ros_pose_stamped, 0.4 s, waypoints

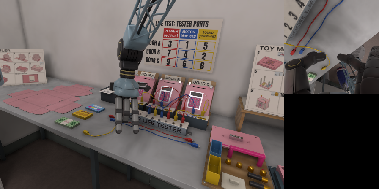R 471 401 76, -10 -8 -99, -3 -100 8, 31, tips 0 -28 158, 30 122 160, 0 26 160, -30 125 157. Base. Camera 375 -188 402, 27 90 -34, 96 -27 5
pose: {position: {x: 0.4710, y: 0.4009, z: 0.0763}, orientation: {x: 0.998, y: -0.018, z: -0.052, w: 0.042}}
gripper: {position: 0.0312}
thumb: {thumb_x: 0.0000, thumb_y: -0.0282, thumb_z: 0.1575}
index: {index_x: 0.0303, index_y: 0.1217, index_z: 0.1598}
middle: {middle_x: 0.0000, middle_y: 0.0263, middle_z: 0.1597}
ring: {ring_x: -0.0303, ring_y: 0.1247, ring_z: 0.1569}
base: {forward: 0.0000, left: 0.0000, turn_left: 0.000}

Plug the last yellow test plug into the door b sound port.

pose: {position: {x: 0.4710, y: 0.4009, z: 0.0803}, orientation: {x: 0.997, y: -0.023, z: -0.054, w: 0.042}}
gripper: {position: 0.0302}
thumb: {thumb_x: 0.0000, thumb_y: -0.0280, thumb_z: 0.1579}
index: {index_x: 0.0303, index_y: 0.1243, index_z: 0.1569}
middle: {middle_x: 0.0000, middle_y: 0.0257, middle_z: 0.1596}
ring: {ring_x: -0.0303, ring_y: 0.1240, ring_z: 0.1572}
base: {forward: 0.0004, left: 0.0001, turn_left: 0.000}
